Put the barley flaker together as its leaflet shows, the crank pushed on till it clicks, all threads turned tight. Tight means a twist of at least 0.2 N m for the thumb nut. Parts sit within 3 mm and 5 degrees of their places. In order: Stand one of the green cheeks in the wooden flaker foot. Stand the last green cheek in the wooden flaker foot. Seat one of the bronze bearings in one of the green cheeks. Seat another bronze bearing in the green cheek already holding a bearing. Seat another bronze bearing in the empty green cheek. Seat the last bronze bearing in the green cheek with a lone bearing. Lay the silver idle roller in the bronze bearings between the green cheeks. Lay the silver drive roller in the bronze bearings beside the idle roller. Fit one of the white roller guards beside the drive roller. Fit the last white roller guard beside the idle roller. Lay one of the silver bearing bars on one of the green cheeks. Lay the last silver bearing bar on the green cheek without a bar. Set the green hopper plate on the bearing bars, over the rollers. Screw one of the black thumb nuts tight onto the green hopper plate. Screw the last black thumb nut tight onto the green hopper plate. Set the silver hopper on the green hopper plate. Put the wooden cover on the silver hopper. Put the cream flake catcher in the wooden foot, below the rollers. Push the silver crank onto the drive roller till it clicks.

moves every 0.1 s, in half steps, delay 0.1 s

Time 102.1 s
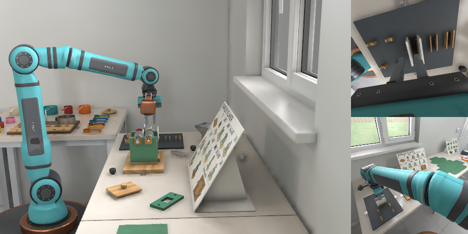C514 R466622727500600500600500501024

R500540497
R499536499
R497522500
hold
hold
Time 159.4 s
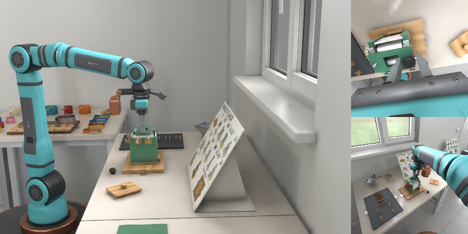C514 R464607640500600500512500401035

R499496501500362500500
R499498501500360500500
R499498501499362499500
R497498500499362499500
R497496500499362499500
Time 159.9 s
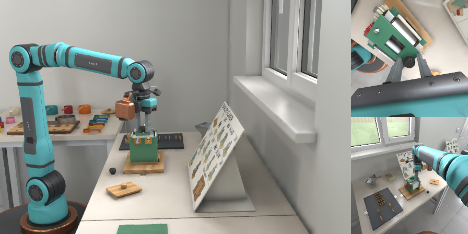C514 R464607640500600500590500457035

R497498500500362500500
R499498501500362500500
R499498501500362500500
R499498501499360499500
R499496501499360499500
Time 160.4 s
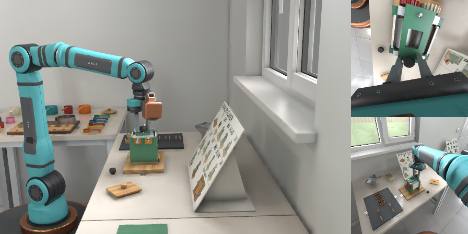C514 R464607640499600500585500553035

R497498500500362500500
R497496500500362500500
R497498500500362500500
R499498501501362499500
R499498501500362500500
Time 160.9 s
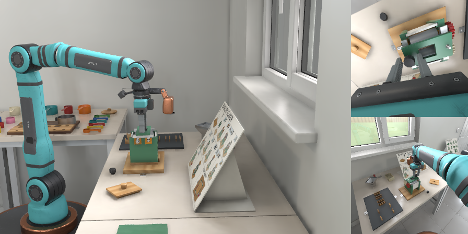C514 R464607640500600499499501600035

R499498501500362500500
R499498501500360500500
R499498501500360500500
R499498501500362500500
R497498500500362500500
